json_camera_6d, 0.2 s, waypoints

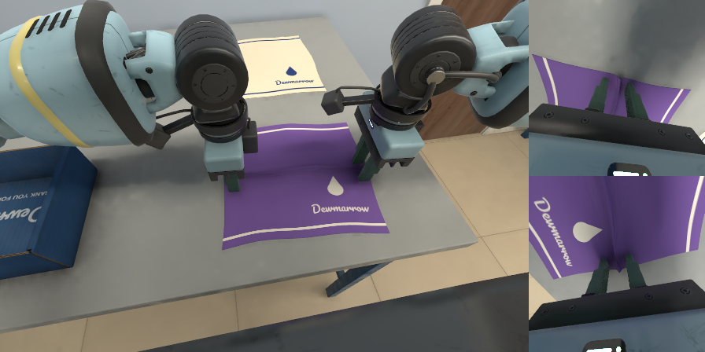R 175 -17 434, 0 56 83, -8 -83 55, 28. L -54 1 422, 1 56 83, -9 -83 56, 29. Base. Head -10 56. Camera 365, 0 -56 -83
{"right": {"position": [0.175, -0.017, 0.434], "rotation": [-0.997, 0.064, -0.048, -0.080, -0.829, 0.553], "gripper": 0.028}, "left": {"position": [-0.054, 0.001, 0.422], "rotation": [-0.996, 0.082, -0.045, -0.093, -0.826, 0.556], "gripper": 0.029}, "base": [0.000, 0.000, 0.000], "head": [-0.175, 0.979]}

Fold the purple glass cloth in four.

{"right": {"position": [0.175, -0.015, 0.437], "rotation": [-0.997, 0.065, -0.048, -0.081, -0.828, 0.554], "gripper": 0.020}, "left": {"position": [-0.054, 0.003, 0.425], "rotation": [-0.996, 0.082, -0.045, -0.093, -0.826, 0.555], "gripper": 0.020}, "base": [0.000, 0.000, 0.000], "head": [-0.174, 0.979]}
